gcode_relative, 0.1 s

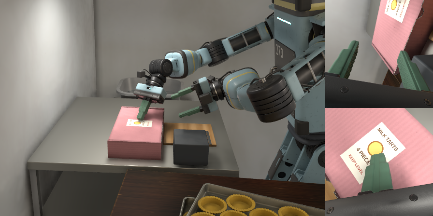R 599 77 78, 31 59 -74, 88 -47 0, 0. L 464 160 157, 91 1 -41, -41 1 -91, 60. Base. Camera 494 1331 580, 2 -94 -35, -100 -3 3

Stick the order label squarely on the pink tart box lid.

T1 G91 G1 X-2.2 Y0.4 Z3.0
